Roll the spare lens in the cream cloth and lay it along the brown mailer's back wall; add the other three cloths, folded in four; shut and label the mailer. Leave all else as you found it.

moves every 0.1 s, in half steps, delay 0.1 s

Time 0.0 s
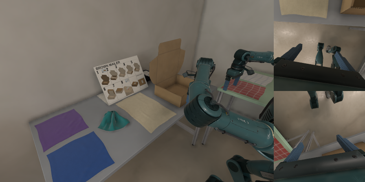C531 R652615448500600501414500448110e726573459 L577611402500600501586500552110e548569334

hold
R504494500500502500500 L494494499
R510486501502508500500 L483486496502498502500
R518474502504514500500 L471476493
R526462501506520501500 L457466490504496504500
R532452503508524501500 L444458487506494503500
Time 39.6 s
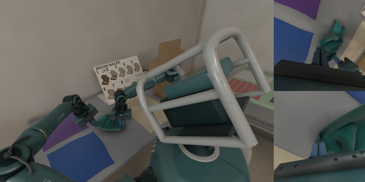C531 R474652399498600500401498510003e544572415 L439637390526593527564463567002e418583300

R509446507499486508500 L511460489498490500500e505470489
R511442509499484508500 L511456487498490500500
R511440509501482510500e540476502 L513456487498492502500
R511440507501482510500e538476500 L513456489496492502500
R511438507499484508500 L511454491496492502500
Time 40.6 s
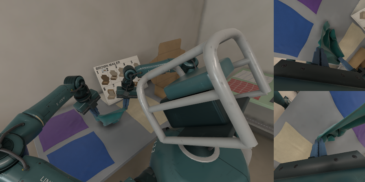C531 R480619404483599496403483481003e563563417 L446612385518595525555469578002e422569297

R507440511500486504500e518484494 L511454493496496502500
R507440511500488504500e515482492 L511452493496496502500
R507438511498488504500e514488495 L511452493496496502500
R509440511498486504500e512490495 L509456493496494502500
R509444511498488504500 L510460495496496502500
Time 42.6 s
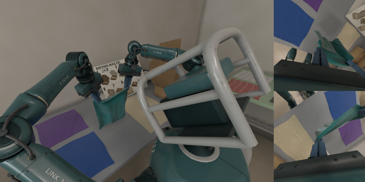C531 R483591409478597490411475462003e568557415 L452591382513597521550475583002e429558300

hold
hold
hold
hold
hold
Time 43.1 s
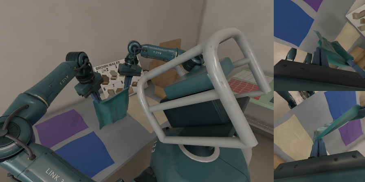C531 R483591409478597490411475462003e568557415 L452591382513597521550475583002e429558300

hold
hold
hold
hold
hold
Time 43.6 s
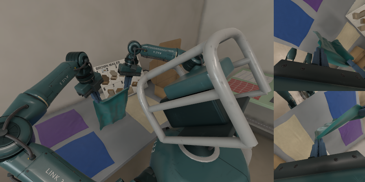C531 R483591409478597490411475462003e568557415 L452591382513597521550475583002e429558300

hold
hold
hold
hold
hold
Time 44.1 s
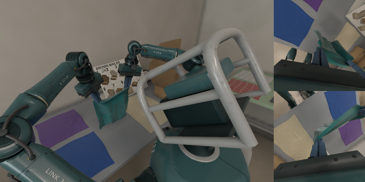C531 R483591409478597490411475462003e568557415 L452591382513597521550475583002e429558300

hold
hold
hold
hold
hold
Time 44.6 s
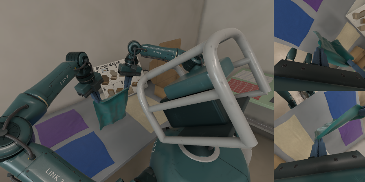C531 R483591409478597490411475462003e568557415 L452591382513597521550475583002e429558300

hold
hold
hold
hold
hold
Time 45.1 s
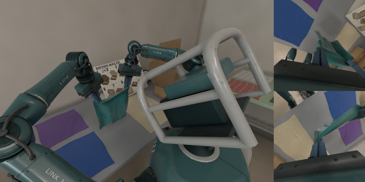C531 R483591409478597490411475462003e568557415 L452591382513597521550475583002e429558300

hold
hold
hold
hold
hold
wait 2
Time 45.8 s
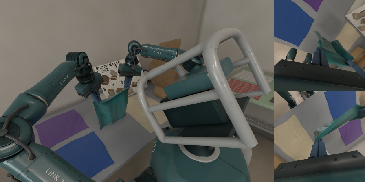C531 R483591409478597490411475462003e568557415 L452591382513597521550475583002e429558300

hold
hold
hold
R497506508 L488506503e504496502
R490510517 L481510512
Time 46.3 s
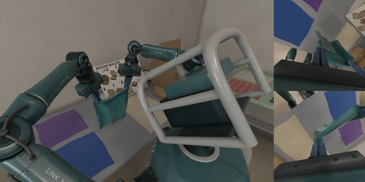C531 R483591409477597490411475462003e568557415 L452591382513597521550475583002e429558300

R482514524 L474512521
R475518531 L467516527
R468522537 L461520536
R464526540 L458520540
R462528542e462512498 L456522543
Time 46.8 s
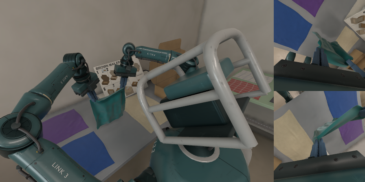C531 R475595415478597490411476462003e562560415 L445594390514597521550475583002e430560305

R462528540 L458522540
R465528536 L465528534
R473534529 L474538523
R487544515 L490548505
R500554500 L503554492
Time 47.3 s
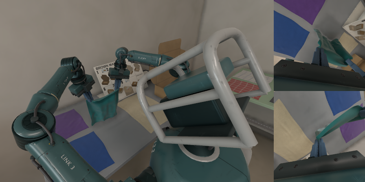C531 R466603424478597490411476462003e551564415 L436602398513597520550476583002e432565314

R511554489 L512554481
R518552480 L519552472e479506468
R523550474 L523548468
R525546471e533504511 L525544465
R527544469 L527546465
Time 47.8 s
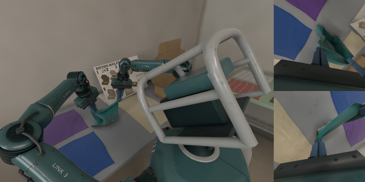C531 R470617419478597490411476463003e557569419 L441615392513597521550476583002e426568307

R529544467 L526546463
R529546469 L526546463
R529546469 L526546463
R529544467 L527546465
R529544467 L527546465
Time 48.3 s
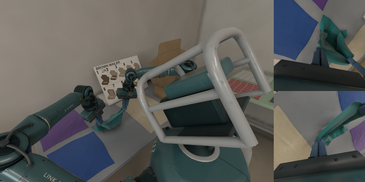C531 R478628411478597490411476463003e565570421 L449627383513597521550475583002e422570300

R529544467 L526544463
R529544467e518504502 L528544463
R531542465 L528544463e494504484
R531540465 L528542463
R531542465 L530542461
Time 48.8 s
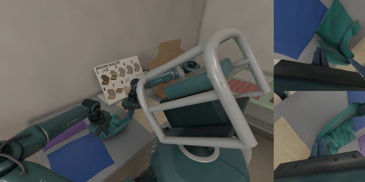C531 R485640402478597491411476463003e570572422 L457639374512597521550475583002e420573295

R531542465 L528544461
R532538463 L530540461
R532534463 L532536461
R531528465 L530528461
R529522467 L526524463
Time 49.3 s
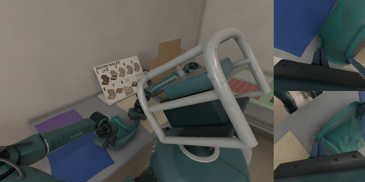C531 R494649392478597491410476463003e573575424 L466649364512597521550475583002e418575293

R523516474e506496499 L519518472e500496498
R516510482 L514512480
R509506491 L507506489
L503504494
hold
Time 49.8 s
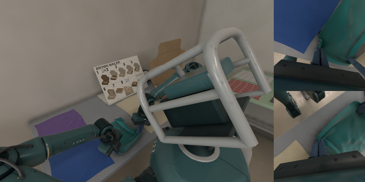C531 R498652387478597491410476463003e574574424 L470652359513597521550475583002e418575292

hold
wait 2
R502500500500500500510 L498502498498500500510
R504500500500500500522 L498500496498500500522
R504500502 L498500496500500500500
R504498502500500500522 L498498498500500500517
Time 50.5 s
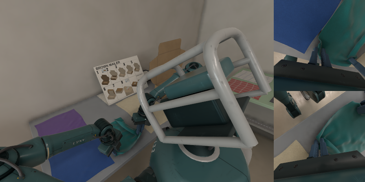C531 R498652387478597491410476463012e575574424 L470652359512597520550476583017e418575292

R504496502 L496496496
R504494504500498500508 L496492496500500500505
R506482503 L495482492
R510468503500500500508 L497468490500502500508
R519448504502498498500 L494448484498504502500
